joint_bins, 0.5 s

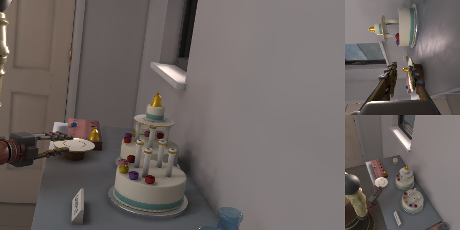R joints 78 24 60 102 -96 -87 82, 361 -216 82, 94 33 -4, -3 -3 -100, 31. Torso joints 248. Base. Camera -105 -1398 509, 58 78 -22, 81 -56 15

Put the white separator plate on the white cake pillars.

134 147 127 111 88 135 131 60 128 128 128 128
